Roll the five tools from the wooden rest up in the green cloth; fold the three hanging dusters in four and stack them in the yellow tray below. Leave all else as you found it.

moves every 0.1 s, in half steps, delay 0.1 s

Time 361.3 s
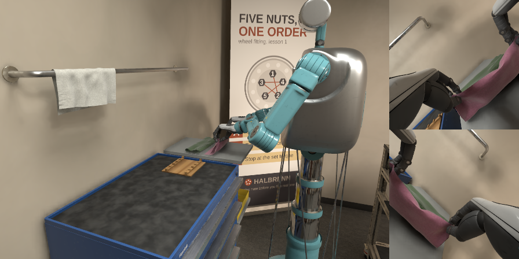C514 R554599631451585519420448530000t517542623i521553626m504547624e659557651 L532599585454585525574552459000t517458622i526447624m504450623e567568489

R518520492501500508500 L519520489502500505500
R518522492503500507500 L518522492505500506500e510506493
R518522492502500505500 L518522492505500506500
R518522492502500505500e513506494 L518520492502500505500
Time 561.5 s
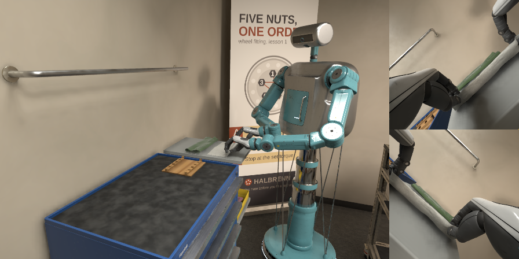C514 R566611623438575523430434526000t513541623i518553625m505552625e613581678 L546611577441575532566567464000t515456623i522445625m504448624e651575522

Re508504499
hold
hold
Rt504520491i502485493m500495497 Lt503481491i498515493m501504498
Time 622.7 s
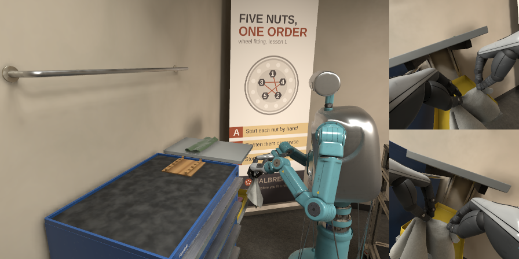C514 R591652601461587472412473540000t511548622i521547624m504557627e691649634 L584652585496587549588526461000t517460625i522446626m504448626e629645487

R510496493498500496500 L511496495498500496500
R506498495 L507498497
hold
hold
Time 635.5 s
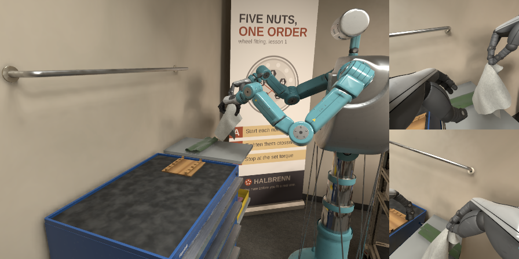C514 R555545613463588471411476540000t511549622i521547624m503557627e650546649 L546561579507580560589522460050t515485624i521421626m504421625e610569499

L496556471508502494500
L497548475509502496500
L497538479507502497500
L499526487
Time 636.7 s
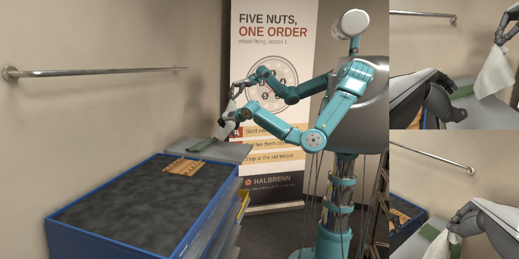C514 R555545613463588471411476540000t511549622i521547624m503557627e650546649 L545575572512575565589521460050t515485624i521421626m504421625e616573493

hold
hold
hold
hold
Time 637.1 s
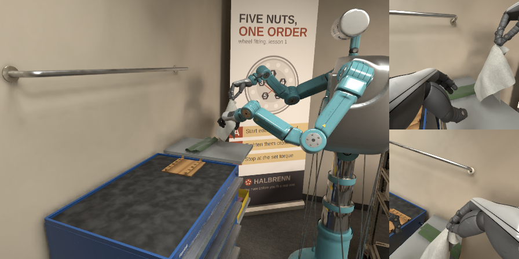C514 R555545613463588471411476540000t511549622i521547624m503557627e650546649 L545575572512575565589521460050t515485624i521421626m504421625e616573493

hold
hold
hold
R500500500500498500500 Lt500502500i500498500m500498500
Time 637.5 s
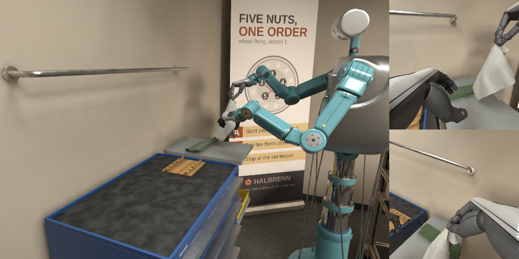C514 R555545613463588471411476540000t511549622i521547624m503557627e650546649 L545575572512575565589521460050t515485624i521421626m504421625e616573493

R500498500 Lt500505500i500495500m500495500
R503498501503494501500 L499500498502500499500
R503496501503490501500
R503496501503488501500 L501498497501500497500
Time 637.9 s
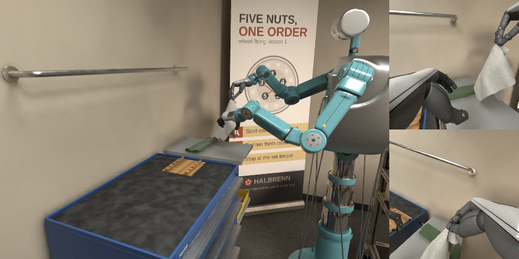C514 R556544613464588470410475535000t511549622i521547624m503557627e651545650 L545575572512574566589521460059t515490624i521416626m504416625e616573493

R503494501503486503500 L501498497503500497500
R503494501505482502500 L498498496
R503492501505478502500 L498500496505498496500
R503490501506476504500 L498498496505498496500
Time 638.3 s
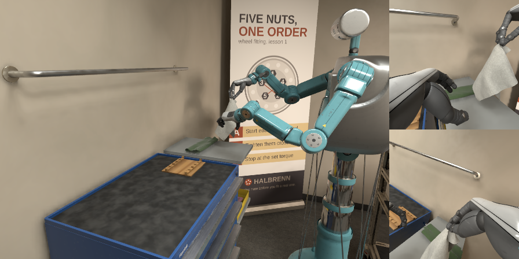C514 R556543614466589469407473523000t511549622i521547624m503557627e651544653 L545574571513573567590520461059t515490624i521416626m504416625e616573493

R504492500506476504500 L500498496505500496500
R506492499506474504500 L500496496505500496500
R504490500508474503500 L500498496505500496500
R504490500508474503500 L498498496505500496500
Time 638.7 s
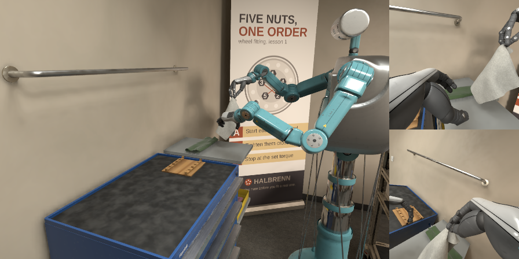C514 R557541614470590468405469504000t511549622i521547624m503557627e652542656 L545574571516570570591518462059t515490624i521416626m504416625e616573493

R504490500506474504500 L498498496505500496500
R504492500506474504500 L500498496505498498500
R503492503508474503500 L500498496505498498500
R504490500508474503500 L500496496505500496500
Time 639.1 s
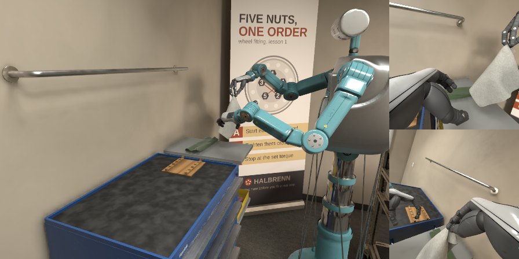C514 R558539614474591467407467484000t511549622i521547624m503557627e652539657 L545573570517567573591517463059t515490624i521416626m504416625e617573492

R504490500505474502500 L500498496505500496500
R504492500505474502500 L498498495505500496500
R504490500508472503500 L500498496505500496500
R504490500508472503500 L500498496505500496500
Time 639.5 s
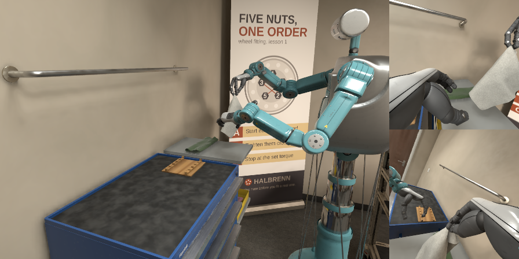C514 R560537614479592467413467464000t511549622i521547624m503557627e651536658 L545572569519564575592516464059t515490624i521416626m504416625e617573492

R504492500508474503500 L500498496505498496500
R504492500506474504500 L498498496505498496500
R504492500508474503500 L500498496505500496500
R504490498508474503500 L500498496505500496500
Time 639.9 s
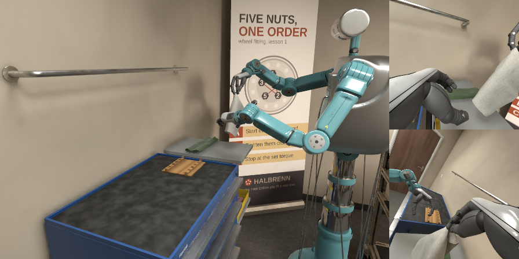C514 R561536614482593468423467446000t511549622i521547624m503557627e648532656 L545572568520560577593514465059t515490624i521416626m504416625e617574492

R504490498508474503500t505507497 L499498494505500496500
R504490500506474504500 L498498495505500496500
R506490499505474502500 L498498496505500496500
R504490500507474501500 L500496496505498496500
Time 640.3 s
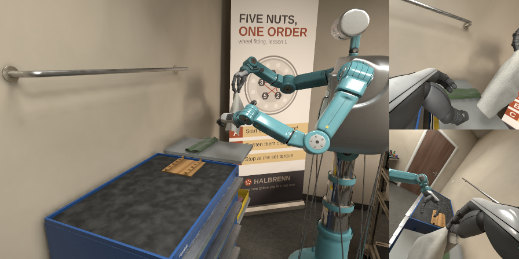C514 R562534614486594470435468431000t511548622i521547624m503557627e645527654 L545571567522557579593512465059t515490624i521416626m504416625e617574492

R504492500508474503500 L500498496505498496500
R504492498508474503500 L500498496505500496500
R504492500508474503500 L500498496505500496500
R504490500508476503500 L498498496
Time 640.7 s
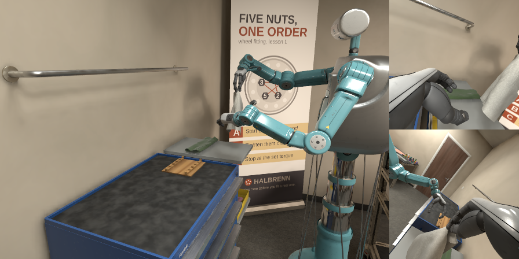C514 R563532614490596473451472418000t511548622i521547624m503557627e642521650 L545571566523554581594510466059t515490624i521416626m504416625e618574491

R504492500506478504500 L498498496504500498500
R504494498505482502500 L500498496505500498500
R502494499504484500500
R502494499504488500500 L499498498501500497500
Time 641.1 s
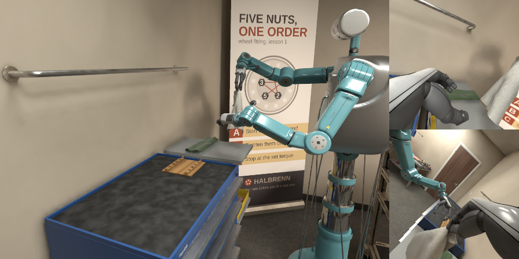C514 R564530614492597475464474411000t511548622i521547624m503557627e639515646 L545570566524551583594510467059t515490624i521416626m504416625e618574491

R502496499503490501500 L499498498501500497500
R502498499503492501500
R503498501503494501500
hold
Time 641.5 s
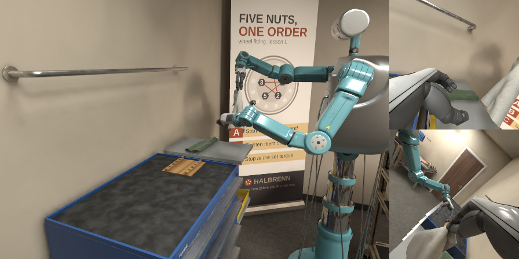C514 R564530614492597477469476408000t511548622i521547624m503557627e638512645 L545570565525550583594509467059t515490624i521416626m504416625e618574491

R500500500
hold
hold
hold
hold
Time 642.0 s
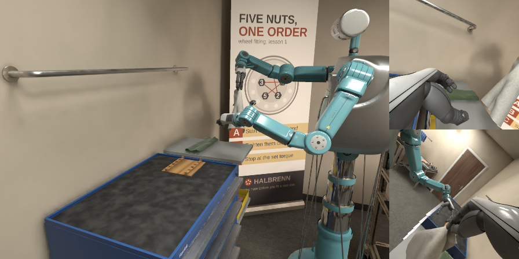C514 R564530614492597477470476408000t511548622i521547624m503557627e638512645 L545570565525550583594509467059t515490624i521416626m504416625e618574491

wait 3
R500498500 L501500502504500498500t500496500i500502500m500503500
R500496500 L503502503507500497500t500494500i500504500m500505500
R500492500 L507504506509500496500i500505500m500505500
R500488500 L508506507513502494500i500505500m500505500
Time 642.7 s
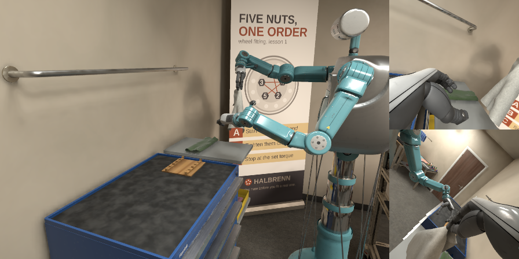C514 R564529614492597477470476408000t511548622i521547624m503557627e638512644 L545570566525547584594508467053t515486624i521418626m504419625e619575492

R500484500 L509506511518502492500t500498500i500502500m500501500
R500482500 L513508514523502487500t501492499i500505499m500503499
R500478500 L516510517527504486500t500499500i500502500m500501500
R500476500 L517510519529504487500i500501500
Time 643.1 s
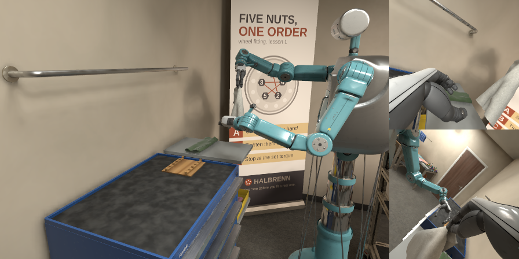C514 R564526614492597477470476408000t511548622i521547624m503557627e637509643 L548571569530533590594506467043t515481624i521423625m504423625e622577496

R500476500 L516510521529504487500
R500478500 L517510523529504487500t500502500i500499500
R500478500 L520510526528504485500e518508525
R500478500 L522510530528504485500e515506518
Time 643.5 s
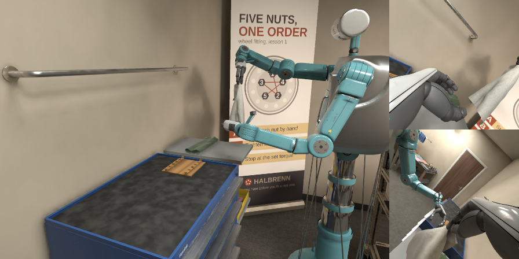C514 R564521614492597477469476408000t511548622i521547624m503557627e637504642 L552572573535510593593504465045t515483624i521423625m504423625e627580502

R500480500 L523510531527504486500e513506514
R500482500 L524510533527504486500e512506517
R500482500 L523508536527504488500e512504521
R500484500 L524508539526504488500e511504524
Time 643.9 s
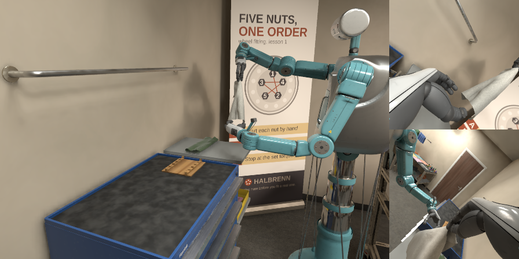C514 R564517614492597477470476408000t511548622i521547624m503557627e637500640 L557573580537487592593502462046t515484624i521423625m504423625e629581505

R500484500 L524506538523504487500e508504523
R500486500 L521506532521504488500e506502519
R500488500 L516506526518504492500e505502522
R500492500 L512504521515502493500e506500524
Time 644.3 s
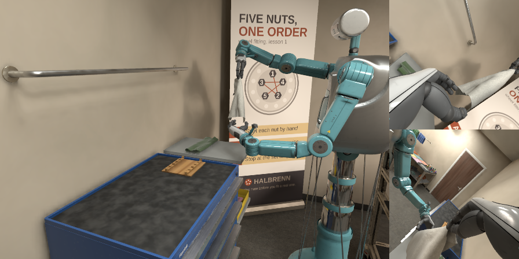C514 R564513614492597477470476408000t511548622i521547624m503557627e637496638 L561574587538469587592501460046t515484624i521423625m504423625e631581510

R500494500 L509502516509502496500
R500496500 L507502510505500496500
hold
L501500502502500499500
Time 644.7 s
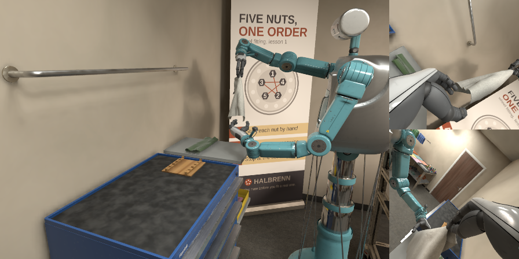C514 R564512614492597477470476408000t511548622i521547624m503557627e637495637 L563574590537462585591500459046t515484624i521423625m504423625e632581513

R500500500 L500500500
hold
Lt500499500i500501500
L500500500m500501500
L502498504
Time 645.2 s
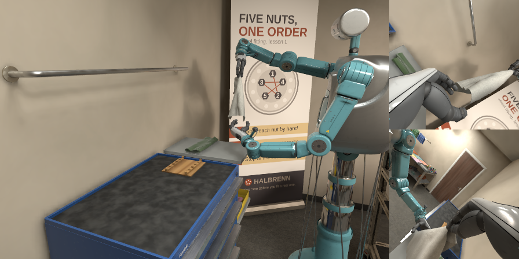C514 R564512614492597477470476408000t511548622i521547624m503557627e637495637 L563574590538462584591500459045t515483624i521423625m504423625e632581513

L501498508
L503496512
L505494515
L507494516498500501500
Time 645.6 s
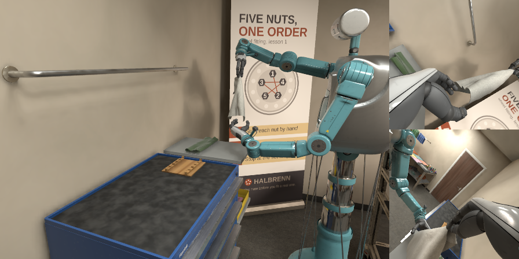C514 R564512614492597477470476408000t511548622i521547624m503557627e637495637 L564574592538462584591500459044t515483624i521424625m504424625e632581514

L508494518
L508494518
L506492519
L506492517500502500500e497498499
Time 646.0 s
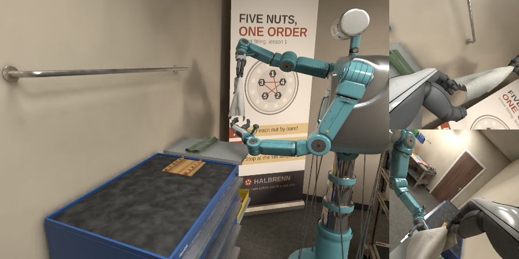C514 R564512614492597477470476408000t511548622i521547624m503557627e637495637 L565572596538463585591500459044t515483624i521424625m504424625e633581516

L506492517e493498494
L506494517e496500495
L507496516
L506496513
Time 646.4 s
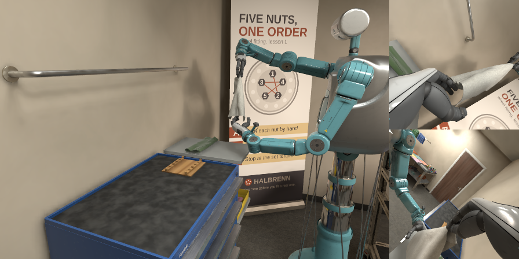C514 R564512614492597477470476408000t511548622i521547624m503557627e637495637 L567571600539463584591500459044t515483624i521424625m504424625e632581515

L504496509
hold
L501500502
hold
hold
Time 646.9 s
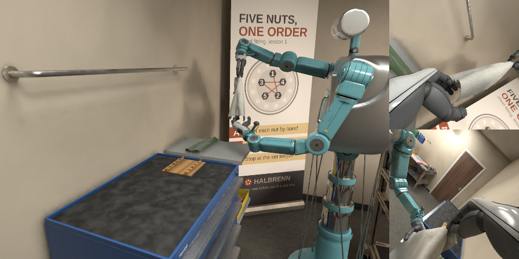C514 R564512614492597477470476408000t511548622i521547624m503557627e637495637 L567570601539463584591500458044t515483624i521424625m504424625e633581516

hold
Lt500499500i500501500
Lt500494499i500504499m500502499
Lt500498500i500502500m500502500
Lt500496500i500503500
Lt501491499i500506500m500504500
Lt500499500i500501500m500501500
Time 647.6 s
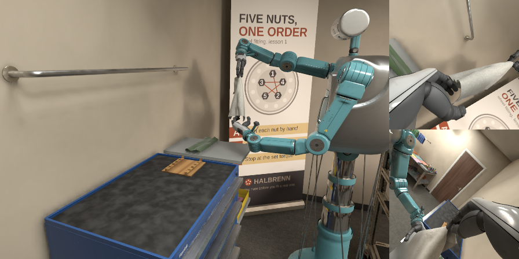C514 R564512614492597477470476408000t511548622i521547624m503557627e637495637 L567570601539463584591500458038t515479624i521427625m504426625e633581516

Lt500494499i500504499m500503499
Lt499502501i500499500m500500501
Lt500495499i500505499m500502499
Lt500502501i500500501m500501501
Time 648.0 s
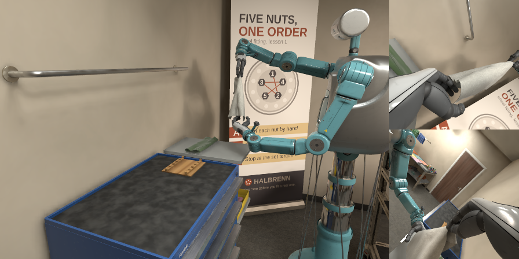C514 R564512614492597477470476408000t511548622i521547624m503557627e637495637 L567570601539463584591500458031t515475624i521430625m504428625e633581516

Lt500499500m500501500
Lt501490498i500504499m500504499
Lt500499500i500502500m500502500
Lt500498500i500503500
Lt500494499i500506499m500503500
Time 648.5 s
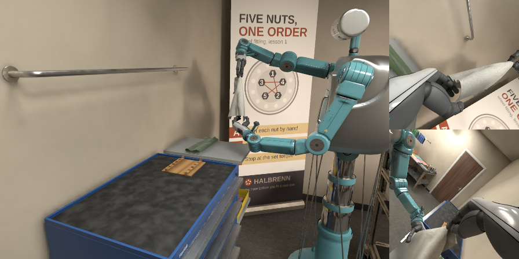C514 R564512614492597477470476408000t511548622i521547624m503557627e637495637 L567570601539463584591500458022t516470623i521434625m504431625e633581516

Lt500502500i500499500m500501500
Lt500496499i500503499m500503499
Lt499504501i500499501m500501500
Lt500500501
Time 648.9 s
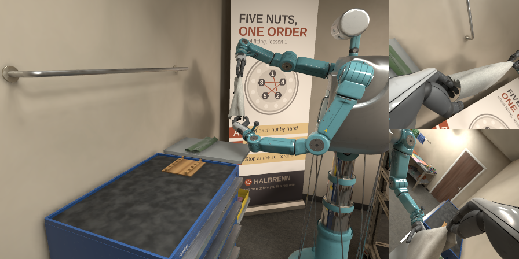C514 R564512614492597477470476408000t511548622i521547624m503557627e637495637 L567570601539463584591500458019t515469623i521436625m504434625e633581516

Lt500493499i500504499m500502500
Lt501485496i499509497m500505499
Lt500501500i500500501m500499500
Lt500499500i500501500m500501500
Lt499508503i501496502m500500501
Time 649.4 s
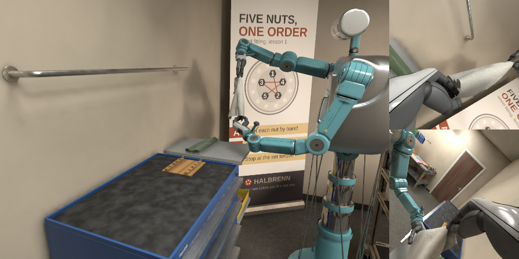C514 R564512614492597477470476408000t511548622i521547624m503557627e637495637 L567570601539463584591500458010t516462622i521440624m504436624e633581516

Lt500502501i501500500m500500501
Lt501494499i500505499m500503500
Lt500499500i500503500m500504500
Lt500500501m500505500
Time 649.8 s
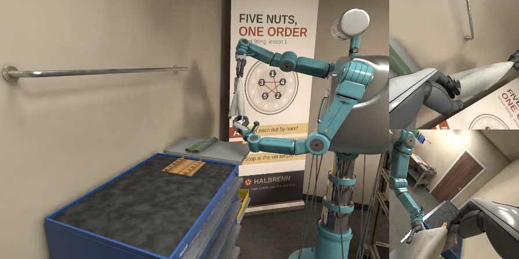C514 R564512614492597477470476408000t511548622i521547624m503557627e637495637 L567570601539463584591500458009t516463623i521441624m504437625e633581516

Lt499501501i500498501m500501500
Lt500493498i499504499m500502499
Lt500499500i500501500m500501500
Lt500495498i500504499m500503499
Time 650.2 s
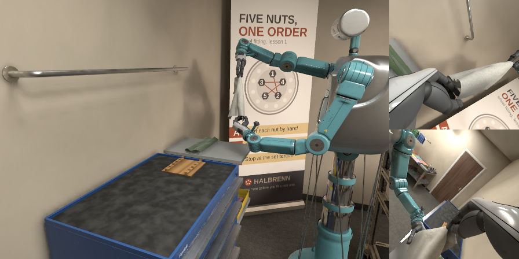C514 R564512614492597477470476408000t511548622i521547624m503557627e637495637 L567570601539463584591500458005t515461623i521443625m504440625e633581516

Lt500500502i500502501m500504501
Lt500499501
Li500503501m500504501
Lt500496500i500505500m500505500
